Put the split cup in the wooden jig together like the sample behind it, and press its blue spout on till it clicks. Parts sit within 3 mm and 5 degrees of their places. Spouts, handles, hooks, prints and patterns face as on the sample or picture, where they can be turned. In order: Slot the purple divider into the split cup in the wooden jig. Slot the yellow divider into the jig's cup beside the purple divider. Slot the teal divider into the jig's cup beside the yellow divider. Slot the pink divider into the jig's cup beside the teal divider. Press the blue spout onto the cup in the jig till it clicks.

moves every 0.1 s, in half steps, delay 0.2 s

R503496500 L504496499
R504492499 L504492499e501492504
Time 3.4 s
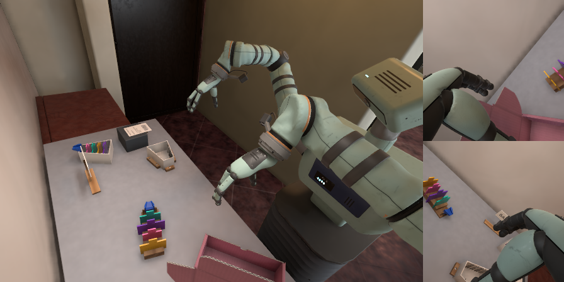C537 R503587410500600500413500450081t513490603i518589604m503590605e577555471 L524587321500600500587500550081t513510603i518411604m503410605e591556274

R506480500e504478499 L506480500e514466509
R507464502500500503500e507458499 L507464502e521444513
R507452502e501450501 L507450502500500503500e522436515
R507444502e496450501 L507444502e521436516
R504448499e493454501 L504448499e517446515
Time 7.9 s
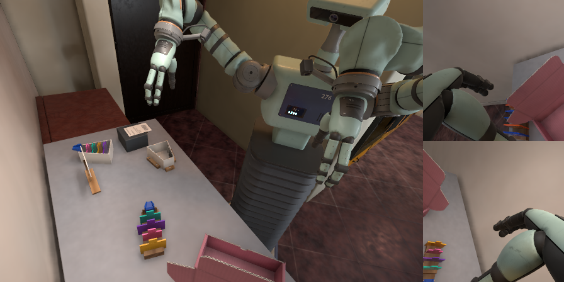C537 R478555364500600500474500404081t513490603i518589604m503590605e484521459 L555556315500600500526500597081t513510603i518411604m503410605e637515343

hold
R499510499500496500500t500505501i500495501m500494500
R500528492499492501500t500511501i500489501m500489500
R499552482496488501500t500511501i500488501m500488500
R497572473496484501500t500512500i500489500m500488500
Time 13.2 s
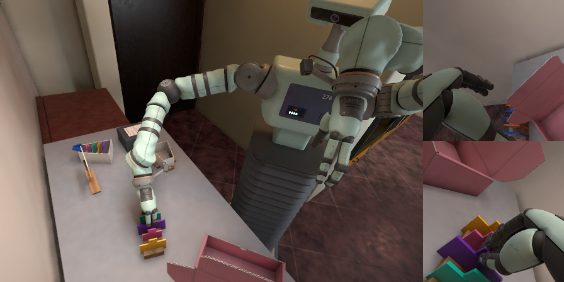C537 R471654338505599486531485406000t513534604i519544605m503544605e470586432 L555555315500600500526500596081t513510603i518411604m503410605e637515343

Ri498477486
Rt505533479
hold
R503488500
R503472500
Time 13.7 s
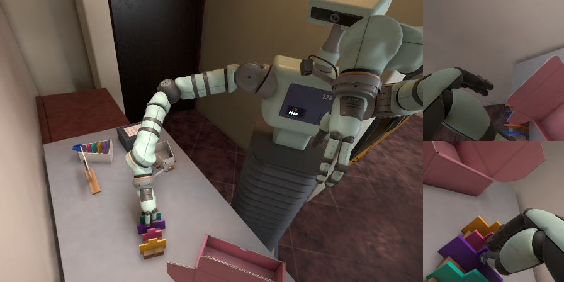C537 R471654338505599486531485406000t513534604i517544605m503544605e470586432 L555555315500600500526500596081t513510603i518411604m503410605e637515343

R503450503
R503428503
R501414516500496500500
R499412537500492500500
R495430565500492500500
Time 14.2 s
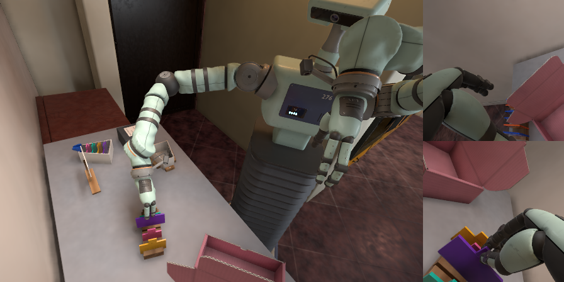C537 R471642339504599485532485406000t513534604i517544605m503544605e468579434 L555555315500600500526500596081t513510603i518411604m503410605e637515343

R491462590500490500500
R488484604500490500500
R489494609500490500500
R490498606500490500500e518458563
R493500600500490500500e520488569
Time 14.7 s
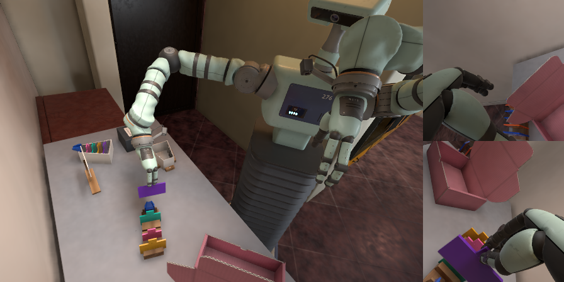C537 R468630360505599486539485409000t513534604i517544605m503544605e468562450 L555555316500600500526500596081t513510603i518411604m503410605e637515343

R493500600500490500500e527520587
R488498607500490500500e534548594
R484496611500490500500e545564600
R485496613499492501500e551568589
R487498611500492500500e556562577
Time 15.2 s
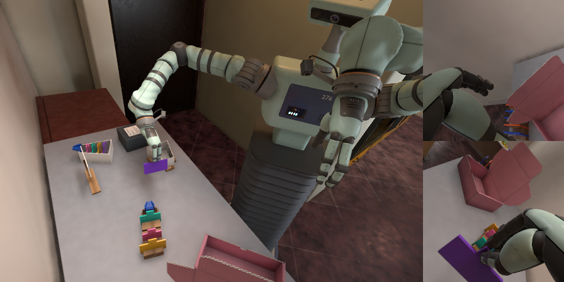C537 R465630388506599485548484414000t513534604i517544605m503544605e475561472 L555556315500600500526500597081t513510603i518411604m503410605e637515343

R488500610501490501500e556560563
R488498610501490501500e556558551
R488498610500490500500e555556541
R490508606500490500500e550552530
R490524594503492500500e536538518
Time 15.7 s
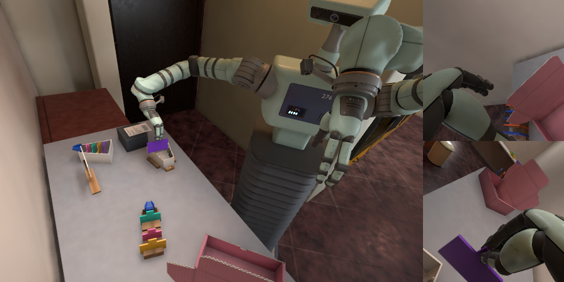C537 R460629417507599485556484418000t513534604i517544605m503544605e490578492 L555555315500600500526500596081t513510603i518411604m503410605e637515343

R492536573503494500500
R497538541
R501530516500498500500
R503514506
hold
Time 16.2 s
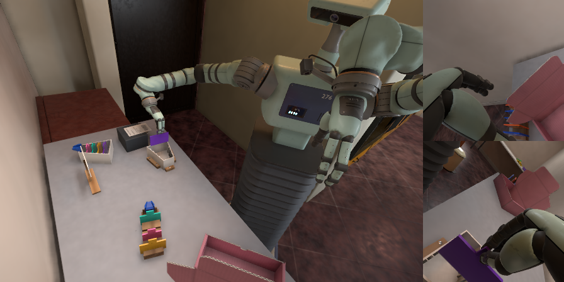C537 R458637435507599485560484422000t513534604i517544605m503544605e498588497 L555555316500600500526500596081t513510603i518411604m503410605e637515343

hold
R503496500501500501500
hold
hold
R501502501500498497500
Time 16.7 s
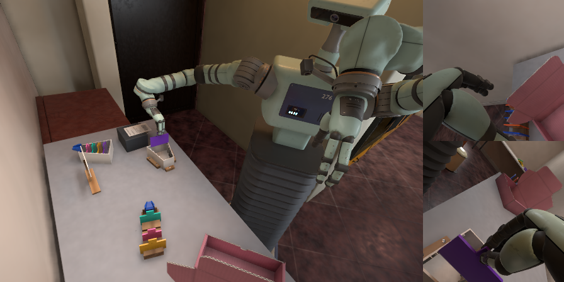C537 R458639436507599486561485422000t513534604i517544605m503544605e499589497 L555555316500600500526500596081t513510603i518411604m503410605e637515343

R499508501500496497500
R499510501
R500514500
R503522500
R503532500
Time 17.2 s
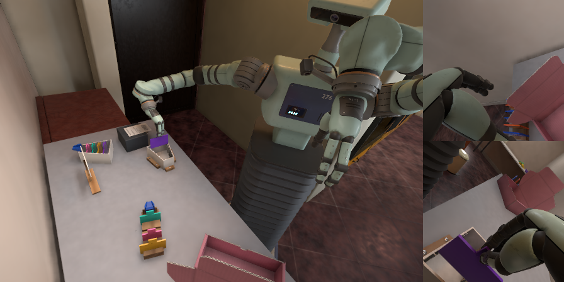C537 R457641436509599486562484423000t513534604i517544605m503544605e497589495 L555555316500600500526500596081t513510603i518411604m503410605e637515343

R501544501
R501550501
R501542501
R501530501
R503520500
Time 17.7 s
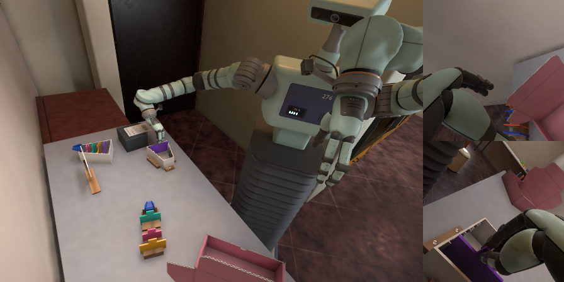C537 R457652436509599486562484423000t513534603i517544605m503544605e498596492 L555555316500600500526500597081t513510603i518411604m503410605e637515343

R503514500
R501510501
R501508501
R501504501
R501498501
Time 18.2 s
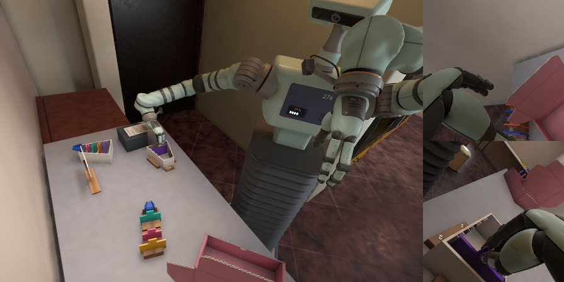C537 R458655435508599486562484423000t513535603i517544605m503544605e498598490 L556555316500600500526500597081t513510603i518411604m503410605e637515343

Rt504533479m502485491
hold
hold
hold
Rt503526486i499482491m501489494
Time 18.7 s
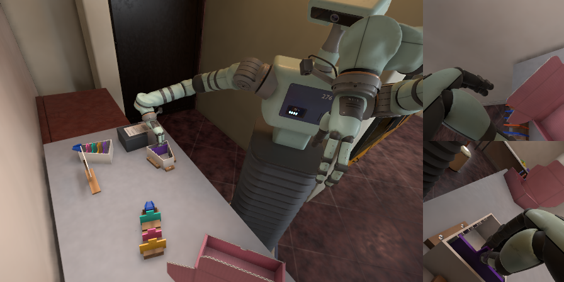C537 R457655436508599486562484423000t512535603i517544605m503544605e498598491 L555555316500600500526500596081t513510603i518411604m503410605e637515343

Rt501509496i500494497m500496498
Rt500499500i500501500m500501500
Rt500499500i500501500m500501500
Rt500499500i500502500m500502500
Rt500498500i500502500m500502500
Rt500495500i500505500m500506500
Rt500494500
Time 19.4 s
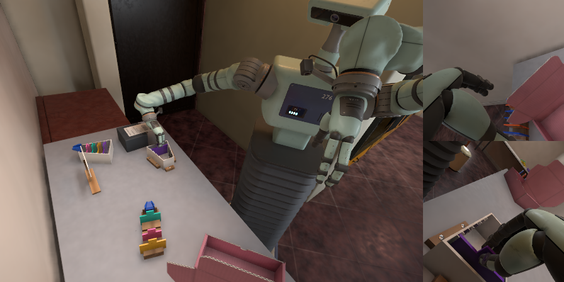C537 R457656436509599486562484423002t512532604i517547605m503546605e498598491 L555555316500600500526500596081t513510603i518411604m503410605e637515343

Rt500496501
Rm500501500
R501492501
R501480501
R503464497
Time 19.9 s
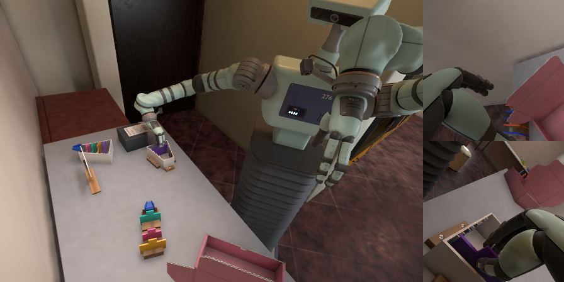C537 R457656436509599486562484423013t512527604i518552605m503552605e498598491 L555555316500600500526500596081t513510603i518411604m503410605e637515343

R506446478500504500500
R511438451500506500500
R515454425500508500500
R517476404499508499500
R517490396499508499500
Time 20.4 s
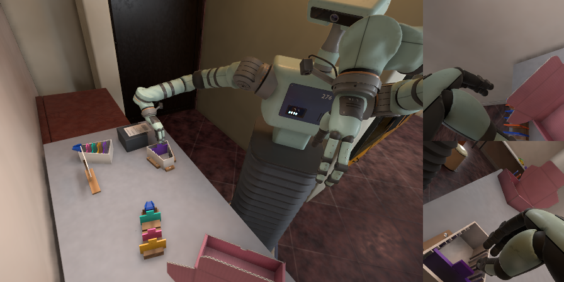C537 R458645430508599486560484422013t512526605i518552605m503552605e497593493 L555555316500600500526500597081t513510603i518411604m503410605e637515343

R517496396500510500500
R517496396500510500500
R519496394497510500500
R520496396499510501500
R520496396500508500500
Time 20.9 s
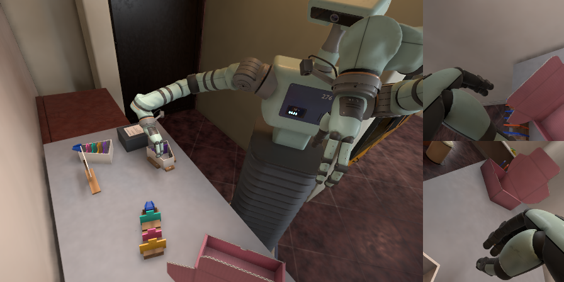C537 R463643402508599487553485417013t512526605i518552605m503552605e490597482 L555555315500600500526500596081t513510603i518411604m503410605e637515343

R519496394500508500500
R517496396499510501500
R517496396499510501500
R519498394499510499500e486524415
R519498394499510499500e493526411
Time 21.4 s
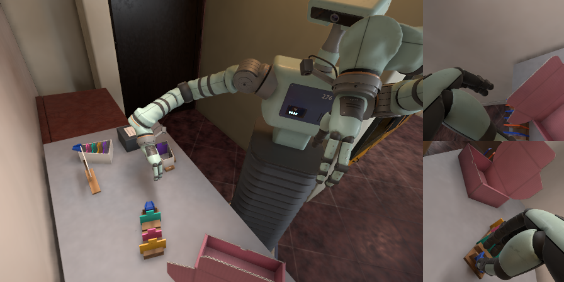C537 R468642373506599486546485412013t512526605i518552605m503552605e482601464 L555555315500600500526500596081t513510603i518411604m503410605e637515343

R519496394499510501500
R519496394499510501500
R519498397499508501500
R519502400499508501500
R517508410500510500500
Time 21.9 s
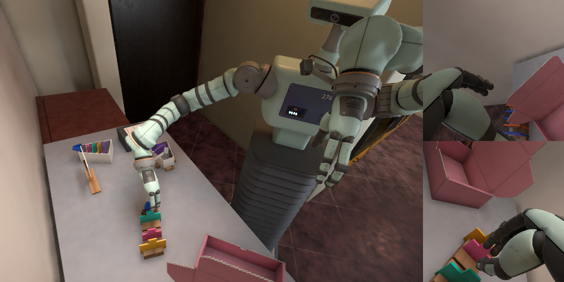C537 R472642344506599486537485409013t512526605i518552605m503552605e479606440 L555555315500600500526500596081t513510603i518411604m503410605e637515343

R513516438500508500500
R510520466500504503500
R505514487
hold
hold
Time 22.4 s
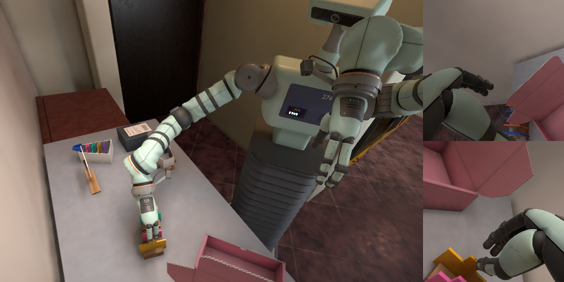C537 R476646324505599486532485406013t512526605i518552605m503552605e483608421 L555556315500600500526500596081t513510603i518411604m503410605e637515343

hold
R503510500500502500500
R501522499500504500500
R500526500
R501524501
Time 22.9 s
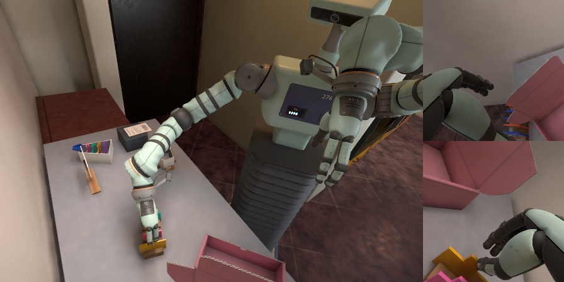C537 R476648323505599486531485406013t512526605i518552605m503552605e484609421 L555555316500600500526500596081t513510603i518411604m503410605e637515343

R504514502
hold
hold
hold
Rt500506500i500495500m500495500
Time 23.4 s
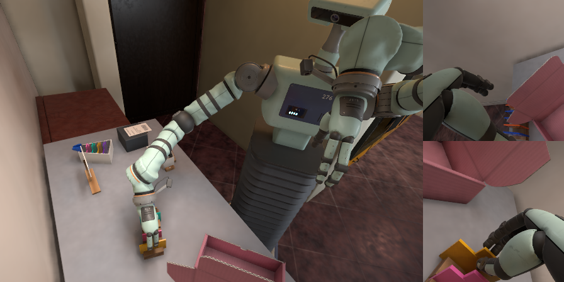C537 R476654323505599486530485406013t512526605i518552605m503552605e485611420 L555555316500600500526500596081t513510603i518411604m503410605e637515343

hold
Rt500506500i500495500m500495500
Rt500506500i500494500m500494500
Rt500505500i500495500m500494500
Rt501508497i500495498m500497498
R501496501t503522489i499487493m501494495
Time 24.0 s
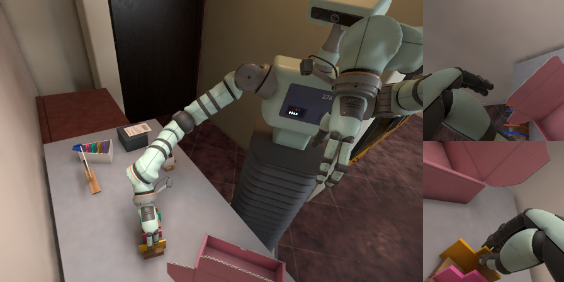C537 R476654323505599486530485406002t512532605i518547606m503547606e485611420 L555555315500600500526500596081t513510603i518411604m503410605e637515343

Rt505535479i498480488m501490493
Rt506537476i498477486m501487493
Ri498476486m501487493
Rt506534478
Rm499486492
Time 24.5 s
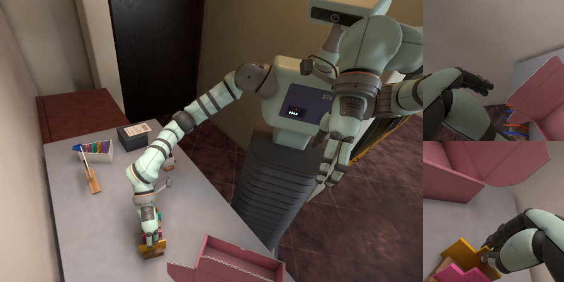C537 R476654323505599486530485406000t513535604i518545605m503546605e485611420 L555555315500600500526500596081t513510603i518411604m503410605e637515343

hold
hold
hold
R503480503
R503460503
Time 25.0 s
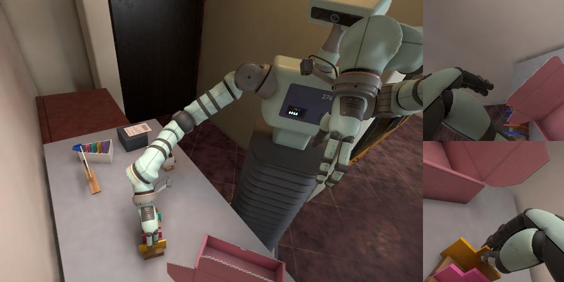C537 R476654323505599486530485406000t513535604i517545605m503546605e485611420 L555555315500600500526500596081t513510603i518411604m503410605e637515343

R503438503
R503420506499498499500
R499414525499494499500
R497418549500492500500e473470539
R493444578500492500500
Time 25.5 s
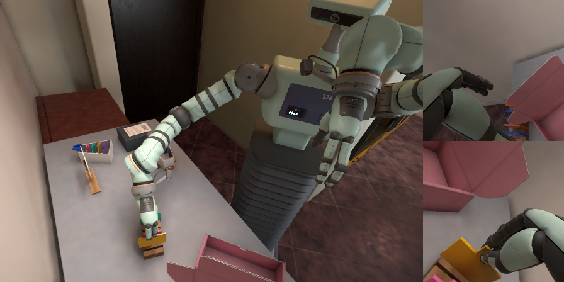C537 R476642323505599485530484406000t513535604i517545605m503545605e481606422 L555555315500600500526500596081t513510603i518411604m503410605e637515343

R490474597500490500500
R488490607500490500500
R487498609500492500500
R488500607501492499500
R490498606501490499500e514490585
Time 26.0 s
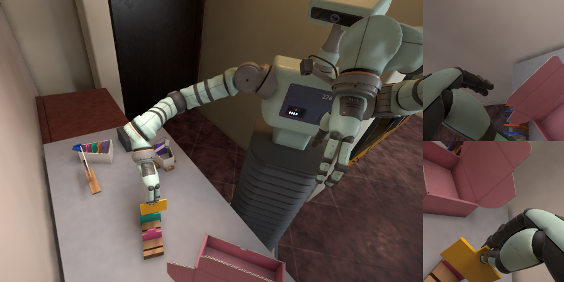C537 R473630345505599485538484409000t513535604i517545605m503545605e476600442 L555555316500600500526500596081t513510603i518411604m503410605e637515343

R488498607500490500500e523494583
R487500609500490500500e527492582
R488500610501492499500e529490577
R488500610501492499500
R488498607500490500500
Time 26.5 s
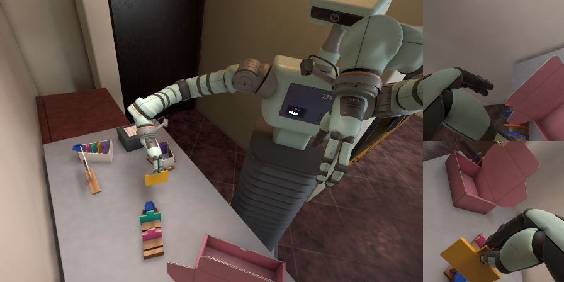C537 R469630374506599485545483412000t513535604i517545605m503545605e480597466 L555555315500600500526500596081t513510603i518411604m503410605e637515343

R488498607500490500500
R487500609501492499500
R487498609501492501500
R488498610500492500500
R488502607501492499500
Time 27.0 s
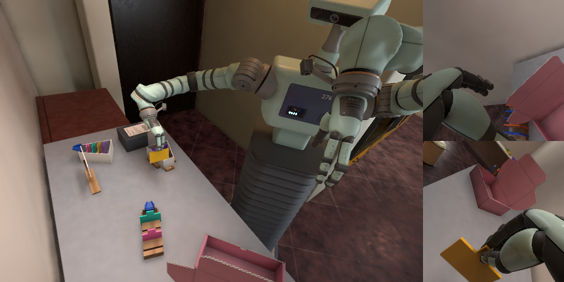C537 R465630403508599485552483416000t513535604i517545605m503545605e490593485 L555555316500600500526500596081t513510603i518411604m503410605e637515343

R490518594501492499500
R492534579500492500500
R494538547
R499536517501498501500
R501520504
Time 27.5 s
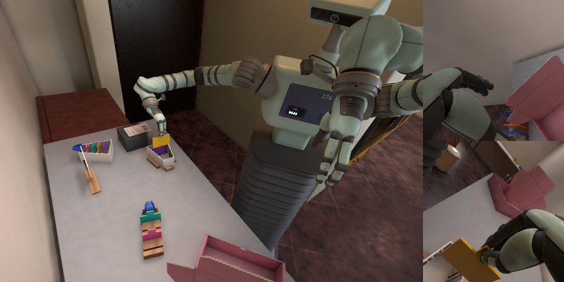C537 R461634429509598485558483421000t513535604i517545605m503545605e498591495 L555555316500600500526500596081t513510603i518411604m503410605e637515343

hold
hold
hold
R503502503501498499500
R503510503
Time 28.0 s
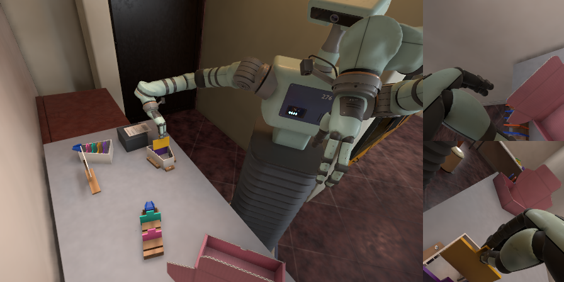C537 R461639431509599486559483421000t513535604i517545605m503545605e499593495 L555555315500600500526500596081t513510603i518411604m503410605e637515343

R501518501
R501526501
R503540500
R503552500t505533479
R501550501
